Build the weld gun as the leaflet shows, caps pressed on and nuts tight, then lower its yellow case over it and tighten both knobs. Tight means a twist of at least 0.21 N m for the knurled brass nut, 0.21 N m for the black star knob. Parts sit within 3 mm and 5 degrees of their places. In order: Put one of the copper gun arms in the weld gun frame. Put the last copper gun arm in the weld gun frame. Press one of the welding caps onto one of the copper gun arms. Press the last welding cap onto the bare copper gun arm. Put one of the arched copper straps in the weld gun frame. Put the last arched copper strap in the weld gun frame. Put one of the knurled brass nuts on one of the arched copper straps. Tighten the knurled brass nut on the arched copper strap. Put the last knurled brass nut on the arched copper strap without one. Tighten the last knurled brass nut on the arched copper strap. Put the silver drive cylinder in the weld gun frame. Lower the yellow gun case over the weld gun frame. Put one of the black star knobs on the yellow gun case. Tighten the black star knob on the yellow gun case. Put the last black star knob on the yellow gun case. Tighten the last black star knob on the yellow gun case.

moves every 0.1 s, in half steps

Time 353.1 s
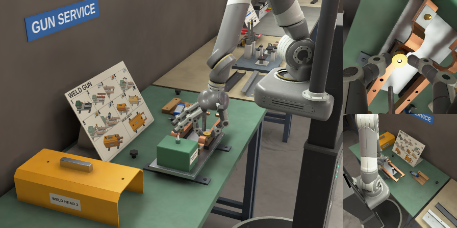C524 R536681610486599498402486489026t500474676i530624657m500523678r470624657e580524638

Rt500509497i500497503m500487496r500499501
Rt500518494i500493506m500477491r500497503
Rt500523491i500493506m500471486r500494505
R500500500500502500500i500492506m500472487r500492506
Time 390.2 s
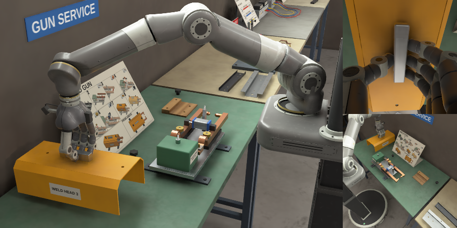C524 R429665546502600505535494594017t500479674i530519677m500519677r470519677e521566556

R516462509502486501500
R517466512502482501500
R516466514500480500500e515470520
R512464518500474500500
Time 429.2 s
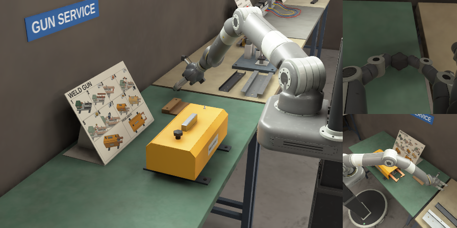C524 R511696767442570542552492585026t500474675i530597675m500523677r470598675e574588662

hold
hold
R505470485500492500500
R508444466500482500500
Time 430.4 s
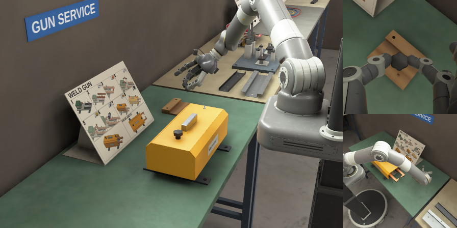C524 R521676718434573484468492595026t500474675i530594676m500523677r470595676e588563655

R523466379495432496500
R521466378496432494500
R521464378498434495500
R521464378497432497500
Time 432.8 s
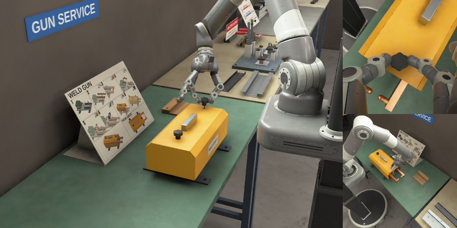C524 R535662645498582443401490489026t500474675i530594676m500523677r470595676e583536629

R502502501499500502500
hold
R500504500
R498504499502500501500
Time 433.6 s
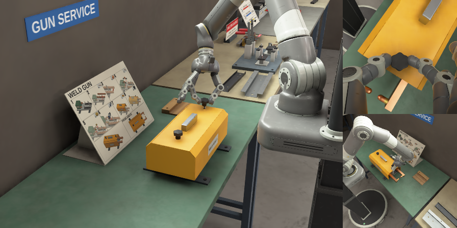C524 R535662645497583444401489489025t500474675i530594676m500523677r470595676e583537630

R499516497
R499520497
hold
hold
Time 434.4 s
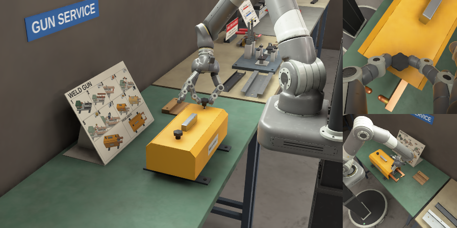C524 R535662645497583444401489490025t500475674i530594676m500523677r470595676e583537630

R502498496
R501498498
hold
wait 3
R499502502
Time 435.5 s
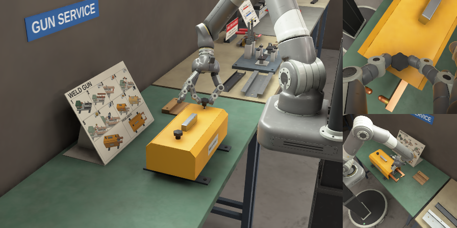C524 R535662645496583444401489491025t500474675i530594676m500523677r470595676e583536630

R500516500
R500518500
R499520497
hold
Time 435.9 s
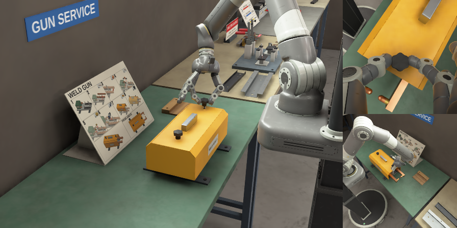C524 R535663645496583444401489491025t500475674i530594676m500523676r470595676e583537630

hold
R501510498
R501502498498500499500
R501502498
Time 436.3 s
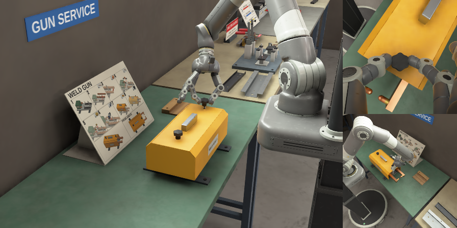C524 R535662645496582443401489491025t500474675i530594676m500523677r470595676e583537630

R500504500
R498504499
R497506497
R500506496
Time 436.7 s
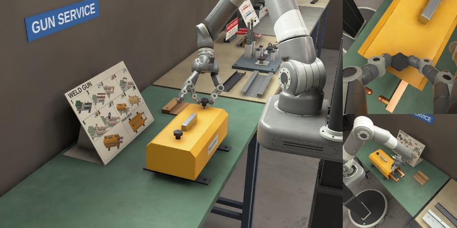C524 R535663645497582443401490491025t500474675i530594676m500523677r470595676e583537630

R502506495
R503506497
R504506502
R503508503
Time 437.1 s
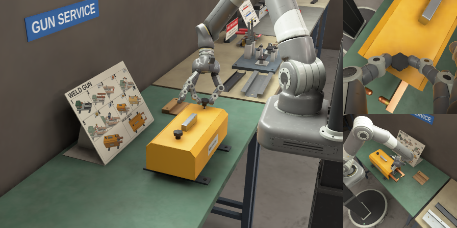C524 R535663644496582443401489491025t500475675i530594676m500523677r470595676e583537630

R501508503
R500508500
R499510497
R501514498
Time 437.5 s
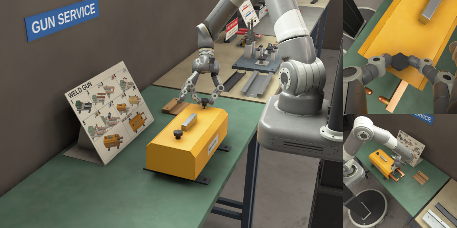C524 R535663645496582443401489491025t500475675i530594676m500523677r470595676e583537630

R501518498
R501520498
R501522498
hold
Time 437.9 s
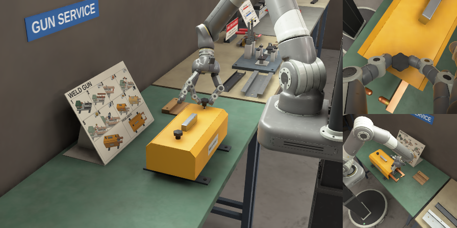C524 R535663645496582443401489491025t500475674i530594676m500523676r470595676e583537631

hold
R501516498
R501508498
R501504498
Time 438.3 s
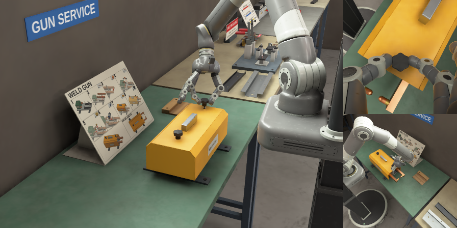C524 R535663645496582443401489491025t500475674i530594676m500523676r470595676e583537630

R501498498
hold
hold
hold
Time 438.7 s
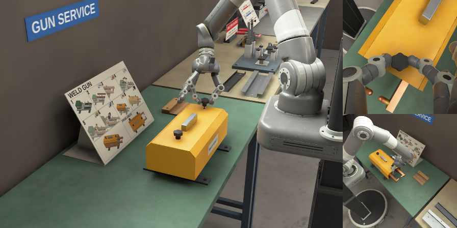C524 R535662645496582443401489491025t500474675i530594676m500523677r470595676e583537630

R498500499
hold
R500504500
R500506500
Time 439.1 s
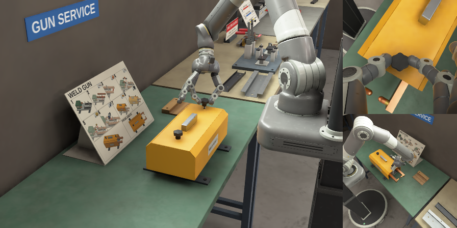C524 R535663644496582443401489491025t500474675i530594676m500523677r470595676e583537630

R500508500
R500512500
R500516500
R500518500
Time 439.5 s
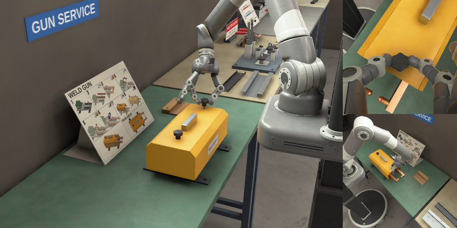C524 R535663644496582443401489491025t500475674i530594676m500523676r470595676e583537630

R500520500
hold
hold
R501510498
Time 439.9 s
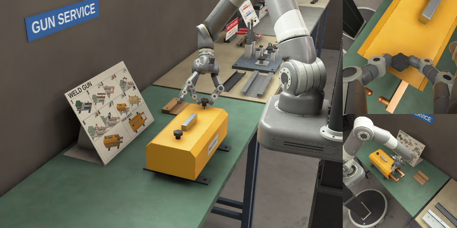C524 R535663645496582443401489491025t500475674i530594676m500523676r470595676e583537631

R501502498503500499500
R500502496
R500504496
R501504498
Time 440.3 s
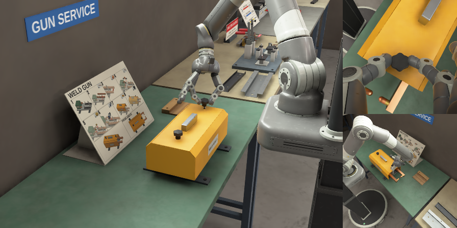C524 R535663644497583444401490491025t500475675i530594676m500523677r470595676e583536629

R504504500
R505506502
R504506506
R497502507
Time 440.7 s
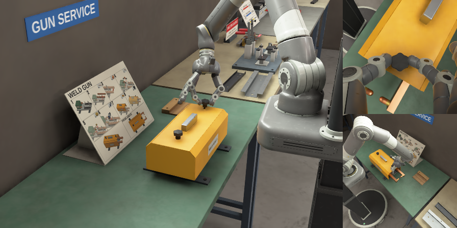C524 R536663644497582444401490491025t500474675i530594676m500523677r470595676e583537630

R494502504
R494502499
R495502498
R498502499
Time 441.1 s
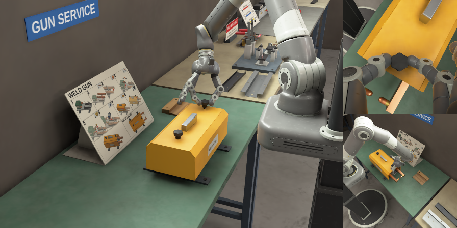C524 R535664644497582444401490491025t500474675i530594676m500522677r470595676e583537630

R501502503
R501504503
R499508502
R500508500
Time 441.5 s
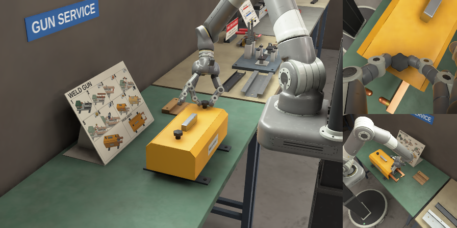C524 R535665645497582444401490491025t500474675i530594676m500523677r470595676e583537631

R501508498
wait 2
Rt500514495m500477492r500499500
Rt500505499m500492498
Rt500499500m500501500r500501500
R498508499t500498500m500502500r500501500
Rt500496500m500502500
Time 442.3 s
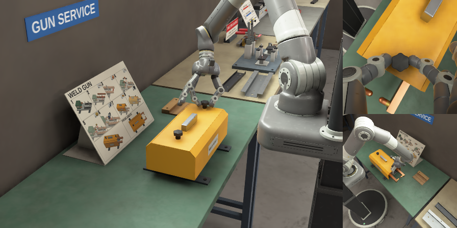C524 R535665644497583444401490491029t500473675i530594676m500525677r470596676e582538631

Rt500496500m500503500
Rt500486500i500514493m500513500r500514492
Rt500477501i500520489m500521501r500517491
Rt500473501i500522486m500527501r500517490
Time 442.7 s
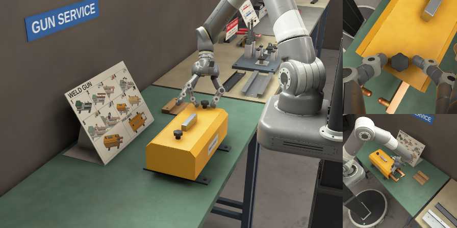C524 R535666644497583444401490491050t500462675i530605671m500536678r470606671e582538631

Rt500471500i500516489m500527501r500515489
Rt500472499i500512491m500518500r500512490
Rt500476498r500510492
Rt500481498i500504497
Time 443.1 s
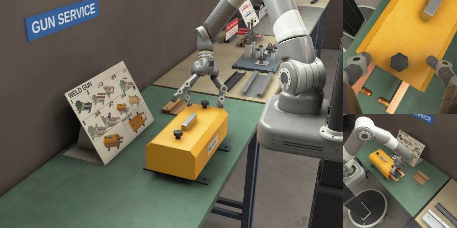C524 R535666644497583444401490491105t500432675i530623658m500561679r470622659e582538631

Rt500498500
R498498499506500501500t500507501
R485494494531500499500t500510502
R470490489556500496500t500507501i500502498
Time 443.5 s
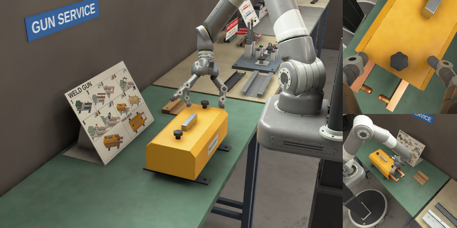C524 R534666645497588452401492490107t500432675i530623659m500562678r470624657e582534626

R465488485563500495500
R468490488561500496500
R472494490554498497500
R470494478533498499500
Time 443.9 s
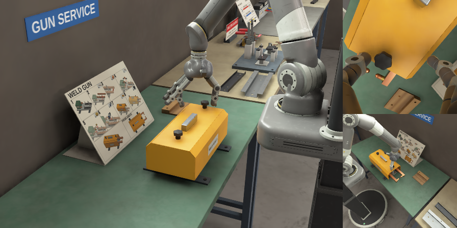C524 R527664643500600494401500488104t500435676i530623659m500562678r470624657e580524604

R469496467i500503497
R469500471
R463500479502500501500t500504500
R458500492t500507501
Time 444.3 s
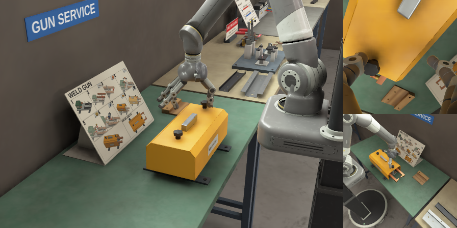C524 R521664637500600500401500489109t500429675i530622659m500562678r470624657e577523600

R459500508t500509501
R466500527t500509501
R477500538t500507500
R492500549t500504500
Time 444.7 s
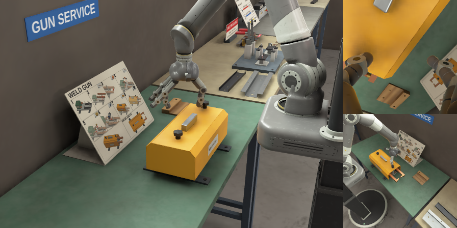C524 R514664639500600500401501490099t500440676i530622659m500562678r470624657e573525602

R509504543
R523502532t500497500
R534500522t500494500
R542502508t500490500
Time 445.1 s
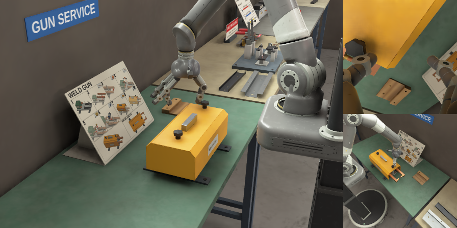C524 R516664646500600500401500488093t500446676i530622659m500562678r470624657e574526605

R545502492t500486500
R541504472t500483499
R534504454t500481499
R517504442t500486498
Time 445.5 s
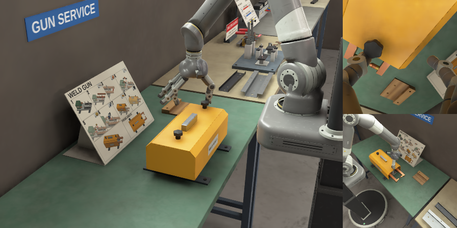C524 R524664645500600500401500486107t500432676i530622659m500562678r470624657e578523602

R492502448
R477502468t500500499
R471500483t500502500
R465500495t500505501
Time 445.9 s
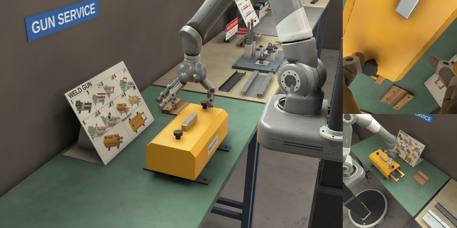C524 R521664637500600500401500488114t500425674i530622659m500562678r470624657e577523600

R462498507t500508501
R465498526t500511502
R472498543t500513502
R493500551t500509501
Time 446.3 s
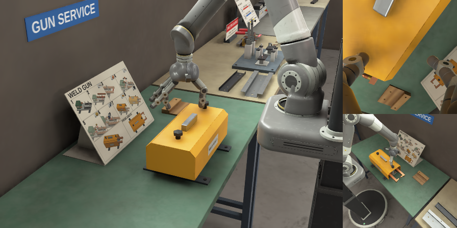C524 R514664637501600499400501492107t500432675i530622659m500562678r470624657e573525602

R510504552t500504501
R527504538t500499500
R536502522t500495500
R541502505t500492500
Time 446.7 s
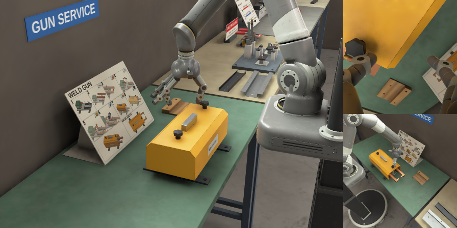C524 R516664647500600500401500488092t500447676i530622659m500562678r470624657e574526605

R546502490t500487499
R543504473t500483499
R538504453t500479499
R520502439t500481498
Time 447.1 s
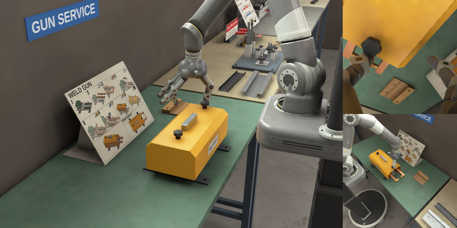C524 R524664646500600501401500485104t500434676i530622659m500562678r470624657e578524603

R496502439
R476502465t500498499
R470502484t500501500
R467500496t500505501
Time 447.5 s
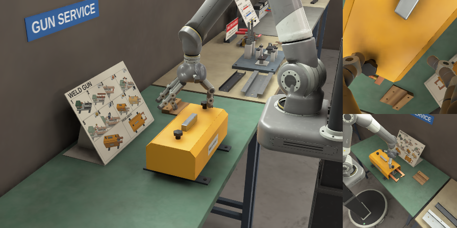C524 R521665637500600500401500488115t500424674i530622659m500562678r470624657e577523600

R464498508t500508502
R465498524t500512502
R472498543t500513502
R484500556t500510501
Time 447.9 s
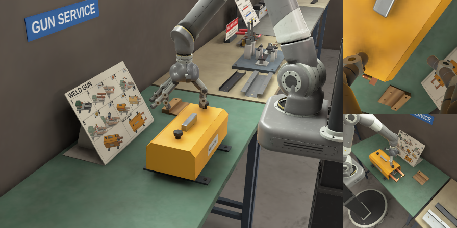C524 R514664638501600499400501492105t500434676i530622659m500562678r470624657e573525602

R493502565t500506501
R503504538t500501500
R502500510t500499500
Rt500497500
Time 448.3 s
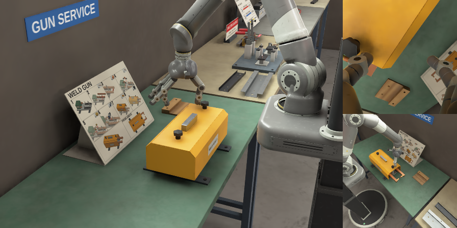C524 R513665647500600500401500489100t500439676i530622659m500562678r470624657e572527606

hold
hold
hold
R521500503
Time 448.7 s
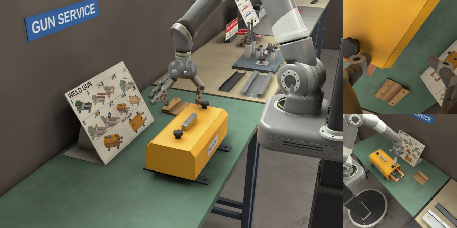C524 R513665647500600500401500488102t500436676i530622659m500562678r470624657e572527606

R540502504
R547502499
R546502485t500494499
R539502471t500491499
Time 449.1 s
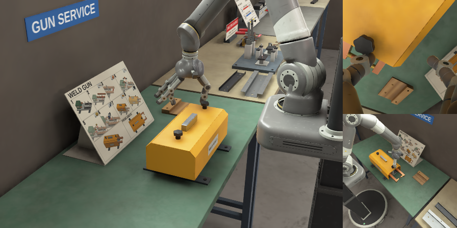C524 R521665649499600501401500486097t500441677i530622659m500562678r470624657e576525605

R529502454t500490499
R508502447t500495499
R489502456t500500499
R476502470t500503500
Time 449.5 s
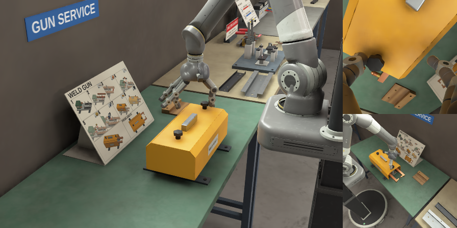C524 R524665640500600500401500487110t500429675i530622659m500562678r470624657e578523601

R468500479t500506501
R462498492t500508501
R457498507t500511502
R464500528t500512502
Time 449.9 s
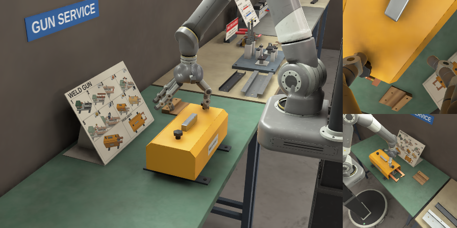C524 R517665636501600500400500490110t500429675i530622659m500562678r470624657e574524601

R474500543t500511501
R491500551t500507501
R509502543t500501500
R524502530t500497500
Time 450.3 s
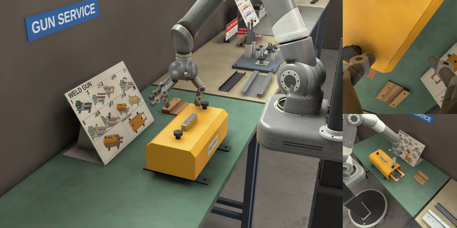C524 R514665645500600500401500489095t500443676i530622659m500562678r470624657e572526605

R533502519t500494500
R545502513t500491500
R552502506t500487499
R541504496t500484499
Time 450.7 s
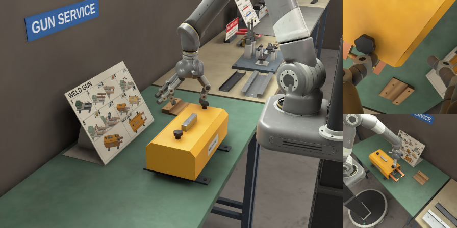C524 R520665649500600501401500487091t500447677i530622659m500562678r470624657e576525605

R518502493t500483498
hold
Rt500499500
Rt500503501
